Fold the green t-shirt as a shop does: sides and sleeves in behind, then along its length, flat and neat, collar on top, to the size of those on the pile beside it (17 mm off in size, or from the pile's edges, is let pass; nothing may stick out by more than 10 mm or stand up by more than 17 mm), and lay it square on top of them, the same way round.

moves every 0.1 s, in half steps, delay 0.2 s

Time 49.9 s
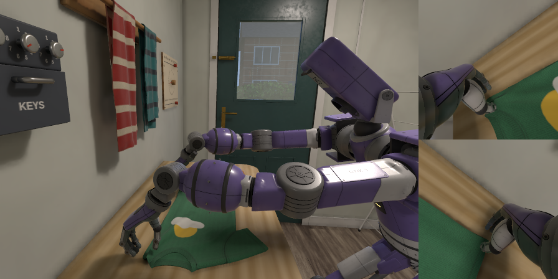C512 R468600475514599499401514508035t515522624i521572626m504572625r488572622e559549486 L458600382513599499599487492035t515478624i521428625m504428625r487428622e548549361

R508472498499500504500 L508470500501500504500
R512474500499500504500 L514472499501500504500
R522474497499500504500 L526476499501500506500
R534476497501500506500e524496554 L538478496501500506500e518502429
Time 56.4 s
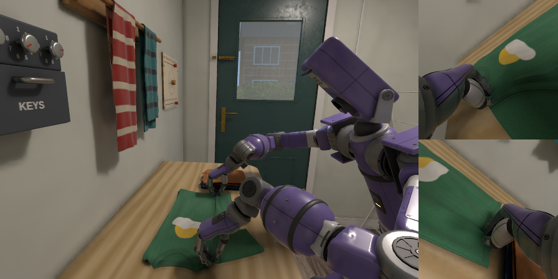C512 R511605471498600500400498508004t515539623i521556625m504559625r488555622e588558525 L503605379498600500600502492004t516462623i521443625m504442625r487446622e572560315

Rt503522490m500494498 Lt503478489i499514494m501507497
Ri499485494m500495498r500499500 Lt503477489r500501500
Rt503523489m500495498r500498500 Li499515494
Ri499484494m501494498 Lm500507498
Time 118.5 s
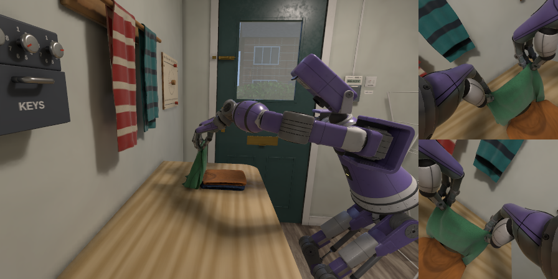C512 R496560527481598494402481496000t513543622i522557625m504559625r488552622e585539577 L494560495484598514596519479000t517458623i516442626m504445624r487450622e568524421

R520510498 L520510500
R520510498500500500500 L518510499
R520510498e511500514 L518510499
R518510499500500502500 L518510499
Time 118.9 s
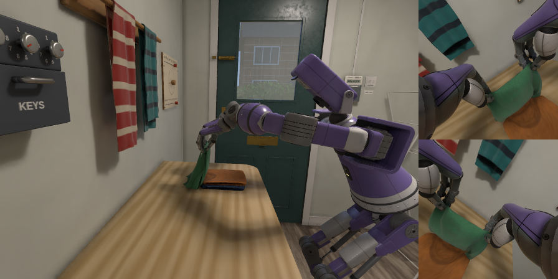C512 R500562527480598494402480496000t513543622i522557625m504559625r488552622e587541580 L498562495483597515596520479000t517458623i516442626m504445624r487450622e569524418

R516508499 L518508499
R516510499 L516508499500500502500
R514510499 L514510499
R514508499500500500500 L514510499
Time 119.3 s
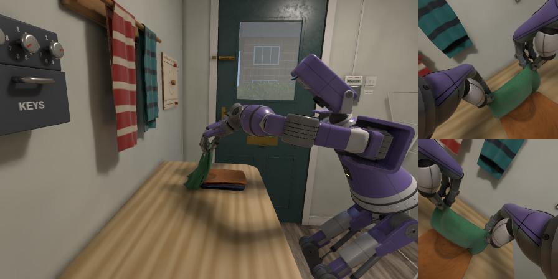C512 R504564527479598494402479496000t513543622i522557625m504559625r488552622e590541583 L502564494483597515596520479000t517458623i516442626m504445624r487450622e570525415

R514508499 L514508497
R512506500 L514508499
R512508500 L512508500
R512508498500500502500 L510508500
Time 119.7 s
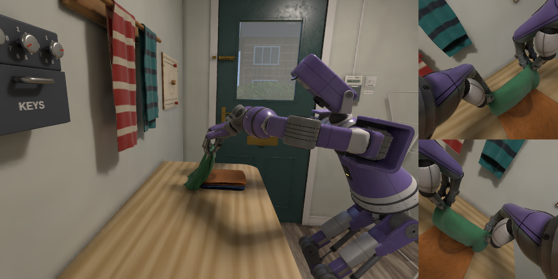C512 R507566527479598494402479496000t513543622i522557625m504559625r488552622e591543584 L505566494482597515595521479000t517458623i516442626m504445624r487450622e570526413

R510508498 L510506498500500502500
R508506498 L510506500
R508506500 L510506500
R508504500 L508506498
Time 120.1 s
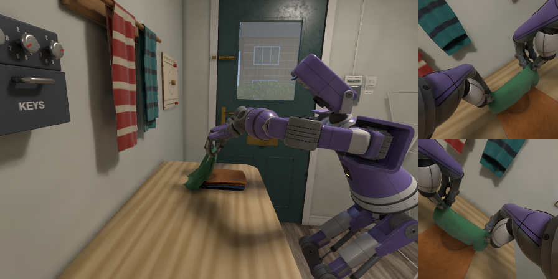C512 R509568527478597494403478496000t513543622i522557625m504559625r488552622e593544586 L507568494481597515595522479000t517458623i516442626m504445624r487450622e570527412

R508504500 L506504499e503494495
L504502499
hold
hold
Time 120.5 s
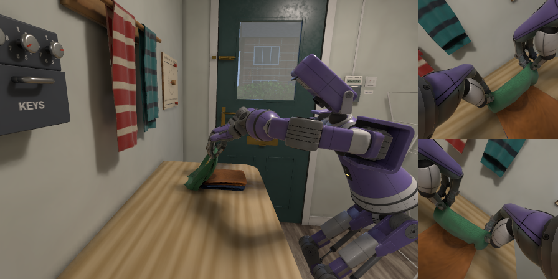C512 R511569527478597494403478496000t513543622i522557625m504559625r488552622e593544587 L508569494481597515595522479000t517458623i516442626m504445624r487450622e571527411

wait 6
R502502500
R504502499 L502502500
R506504501 L506504501500502502500
R508504500500502502500 L508506500
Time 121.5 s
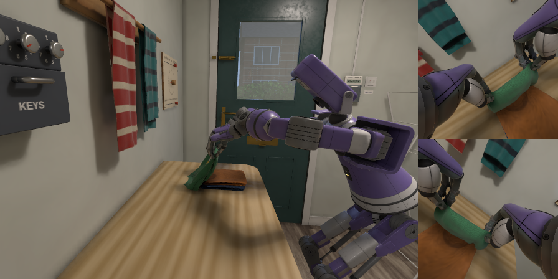C512 R511569527478597494403478496000t513543622i522557625m504559625r488552622e593545587 L509569494481597515595522479000t517458623i516442626m504445624r487450622e571526411

R513506502 L513506502
R516508501 L515508501
R519510502e512498512 L517508503500502502500
R521510502498502500500 L516510501
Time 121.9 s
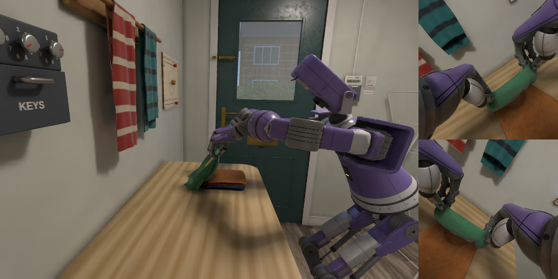C512 R513570527477597495403477497000t513543622i522557625m504559625r488552622e594545588 L511570494480597515595523478000t517458623i516442626m504445624r487450622e571527410

R523510502498502502500 L520512500
R525514501500502502500 L523514502500502500500
R525514501 L523514502
R527516501500502500500 L525516501500502502500
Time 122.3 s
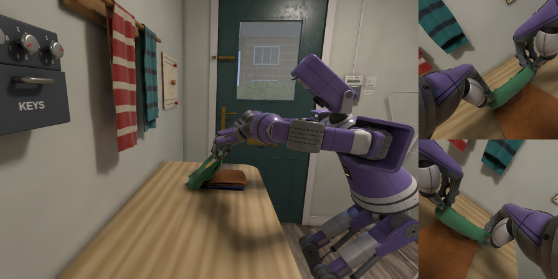C512 R518572527476597494403476498000t513543622i522557625m504559625r488552622e597546590 L515572494479597516594524477000t517458623i516442626m504445624r487450622e571528409

R529516501 L527516501500502502500
R529516501500502502500 L527516501500502502500
R528518499 L526516499
R526518499500500502500 L528518499500500502500
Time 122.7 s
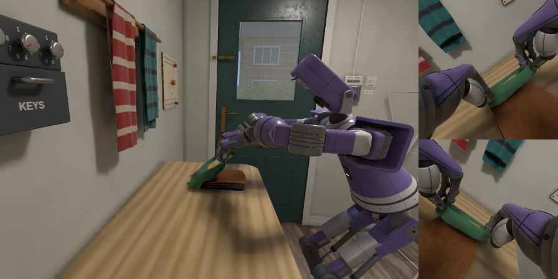C512 R523575527475597495403475499000t513543622i522557625m504559625r488552622e600548593 L520575495478596516594525476000t517458623i516442626m504445624r487450622e572530407

R526518497 L528518497e503504493
R526518497m501490496 L526520497
R528518499 L526518499500500502500
R526520499500500502500 L526518499
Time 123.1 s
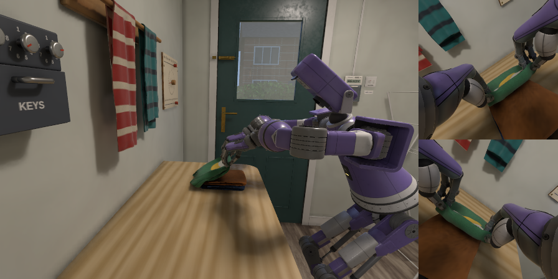C512 R529579527474596495404474499000t513543622i522557625m504559625r488552622e603550595 L525579494477596516593526476000t517458623i516442626m504445624r487450622e572532406

R524518497 L524518497
R522516498 L522516496
R522514496498500500500 L520516496500500502500
R520514496 L520516498
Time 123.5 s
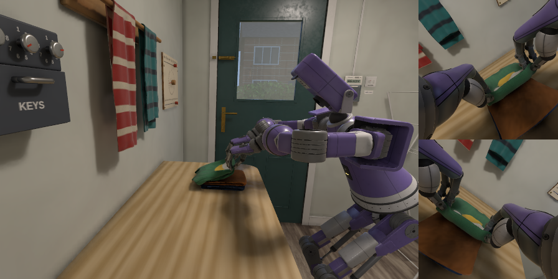C512 R534583527473596495404473499000t513543622i522557625m505560626r488552622e606551596 L531583494476596517593527476000t517458623i516442626m504445624r487450622e572534405

R518514497500500502500 L518514499
R514512499 L516512497
R514510497 L514512497
R512510498 L512510498e500504500
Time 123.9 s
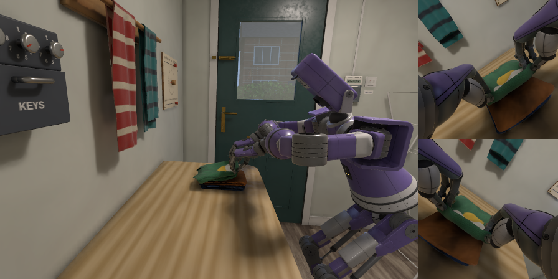C512 R538586526471596495404471499000t513543622i522557625m505560626r488552622e608553597 L535586493475595517593528476000t517458623i516442626m504445624r487450622e573537404

R510508498e503498504 L510506498500500502500e500500498
R508506498e503496504 L508504498e499500496
R504502499e500498502 L504504499e502500498
R502504500500500500500e500502500
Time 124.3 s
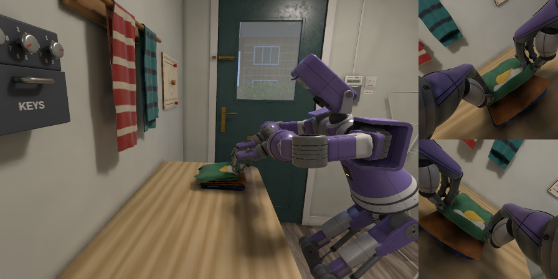C512 R540588526471596495404471499000t513543622i522557625m505560626r488552622e609554598 L537588493474595517593529476000t517458623i516442626m504445624r487450622e573538403

hold
L502500500
L502500500
hold
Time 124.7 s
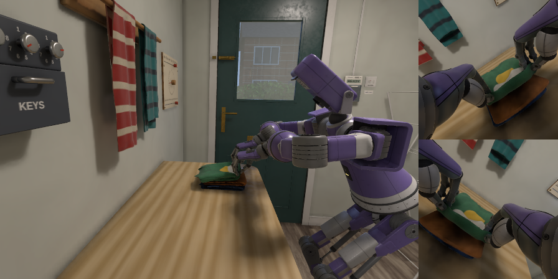C512 R541588525471596495404471499000t513543622i522557625m505560626r488552622e609554598 L537588493474595517593529476000t517458623i516442626m504445624r487450622e573538403

hold
R502500500
R502500498 L502500500
R504500497500498500500 L506500497500498500500
R503502495 L507500497
R505502495500496500500 L509502496500496498500
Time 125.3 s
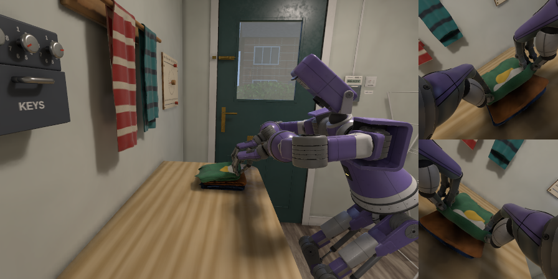C512 R541588525471596495404471499000t513543622i522557625m505560626r488552622e609554598 L538588493474595517593529476000t517458623i516442626m504445624r487450622e573538403

R505502495500496498500 L509502494500496498500
R506502497500496498500 L511504494500496498500
R505502495500496500500 L511504494500496498500
R507504497500494498500 L511504496500496498500
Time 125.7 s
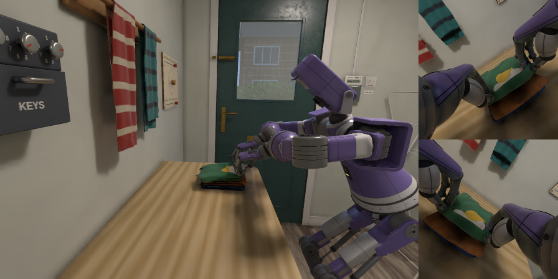C512 R542589524472596494404472497000t513543622i522557625m505560626r488552622e609554598 L539589492475595516593528478000t517458623i516442626m504445624r487450622e573538403

R507506497 L512504498500496500500
R508506498500498498500 L512506498500496500500
R508506498 L510506498500498498500
R506506501500498500500 L508506500500498498500
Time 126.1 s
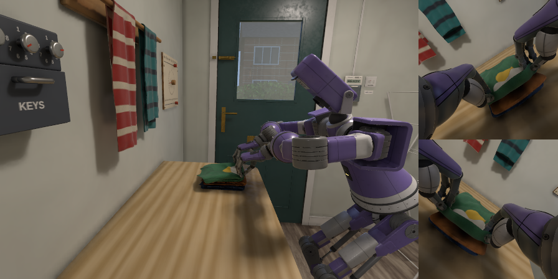C512 R543589523473596493404472494000t513543622i522557625m505560626r488552622e610554599 L542589491475596516594528481000t517458623i516442626m504445624r487450622e573539403

R504506501500498498500 L508506500500498498500
R504506499 L508506500
R504504499 L506506499
R504506499502498500500 L504506499
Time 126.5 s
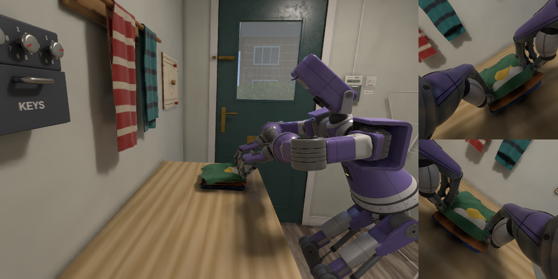C512 R545591523474596492404473493000t513543622i522557625m505560626r488552622e611554599 L544591491476596515595527483000t517458623i516442626m504445624r487450622e572540404

R504504499 L502504500500500498500
R502504500 L502504502
hold
L502502500
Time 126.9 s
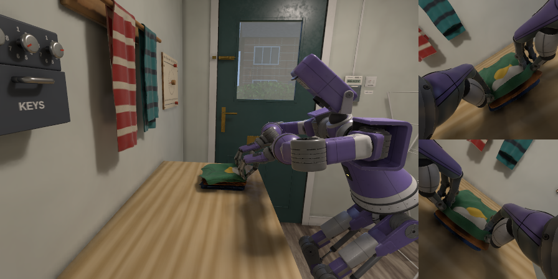C512 R545592523474596493404474492000t513543622i522557625m505560626r488552622e611555599 L545592491476596515595526483000t517458623i516442626m504445624r487450622e573541404

hold
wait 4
L498500500
R498498500 L498498500
R496496501 L496496501
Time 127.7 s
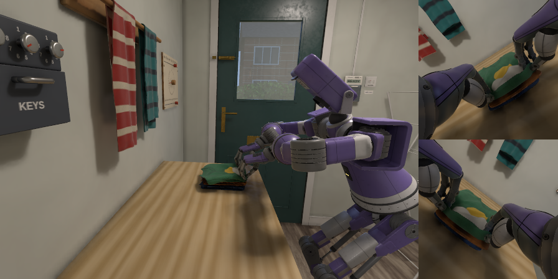C512 R546592523474596493404474492000t513543622i522557625m505560626r488552622e611555599 L545592491477596515595526483000t517458623i516442626m504445624r487450622e572541404

R496492499 L494494501e499486504
R494492499500500498500 L494492499e500488502
R492490502 L494490499
R492488502 L492488500
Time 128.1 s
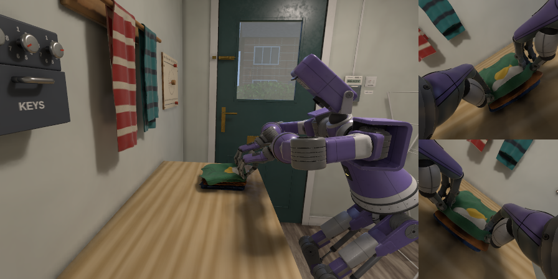C512 R545591523475596493404474492000t513543622i522557625m505560626r488552622e611555599 L544591491477596515595526483000t517458623i516442626m504445624r487450622e572540404

R492486502 L490486502
R490484500 L488484502
R488484500 L488484500500500498500
R488482500 L488482500
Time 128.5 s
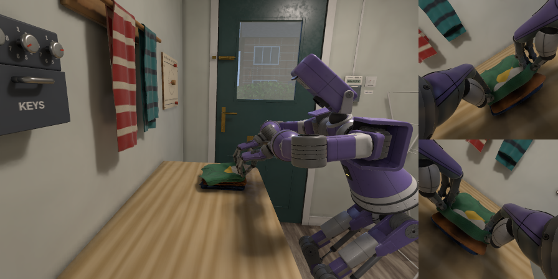C512 R543588523475597493404475492000t513543622i522557625m505559626r488552622e610553599 L542588491477596515595526483000t517458623i516442626m504445624r487450622e573538404

R488480502 L488480500
R488478500500502498500 L488478502
R486476501 L486476501
R486476501 L486476501
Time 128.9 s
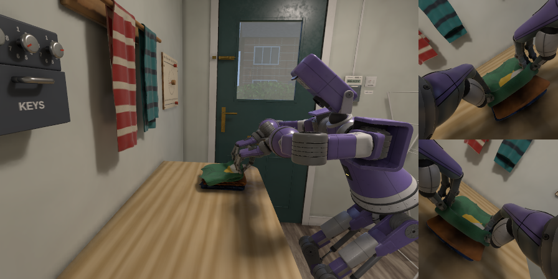C512 R541584524476597493404475492000t513543622i522557625m505559626r488552622e609552598 L540584491478596515595525483000t517458623i516442626m504445624r487450622e573536404

R486476503e491484496 L486474501500500498500e504478501
R486472501e491480498 L486472501
R486472501500500498500 L486472501
R486470501 L486470501500500498500
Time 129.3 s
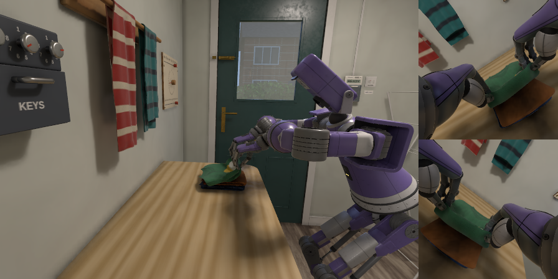C512 R538579524476597493403476493000t513543622i522557625m505559626r488552622e606549597 L537579491478597515596524483000t517458623i516442626m504445624r487450622e573533404

R486468501 L486468503
R488468500502500498500 L486468503
R488466500 L486466501500502498500
R488464500 L487464498
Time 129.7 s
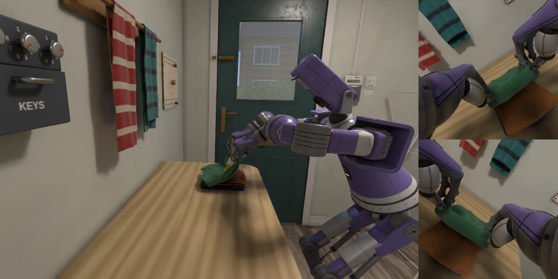C512 R535573524477597493403477492000t513543622i522557625m505559626r488552622e604546596 L534573492479597514596523483000t517458623i516442626m504445624r487450622e573529404

R488462500500502498500 L488462500e504474501
R488460500 L488460500500500498500
R487458498500500498500 L487458498
R487458498499500496500 L487458498499500496500
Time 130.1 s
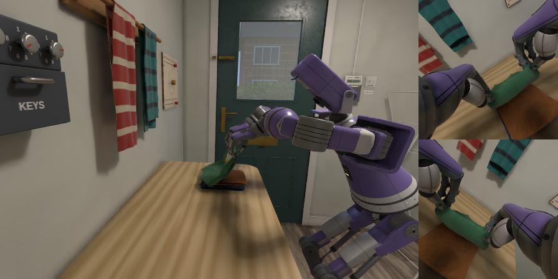C512 R532565524479598493403478493000t513543622i522556625m505559626r488552622e602543594 L531565492481597514596522482000t517458623i516442626m504445624r487450622e574525404

R489456498 L487456498
R489456498502502498500 L487456498500502498500
R491458496 L489460496500502498500
R491460496500500498500 L489458496500500498500
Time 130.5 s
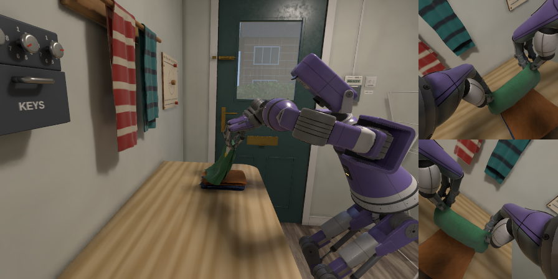C512 R530556524481598493402480493000t513543622i522556625m505559626r488552622e599538592 L529556491483598514596520481000t517458623i516442626m504445624r487450622e574521405

R493462495500500498500e489472488 L491462496500500498500
R493466497 L493464495e506482501
R495468495 L497468493e508480498
R497470494500502498500 L497470494e506484499
